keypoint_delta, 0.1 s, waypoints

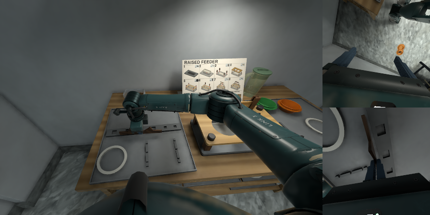R -104 480 358, 0 99 11, -6 -11 99, 5. L -442 257 55, 0 100 1, 34 1 -94, 110. Base. Head -10 42. Camera 534, 0 67 74, 100 0 0

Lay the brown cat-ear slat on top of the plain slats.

R540419529500499505501500495 L500500500 B500500500 E497500
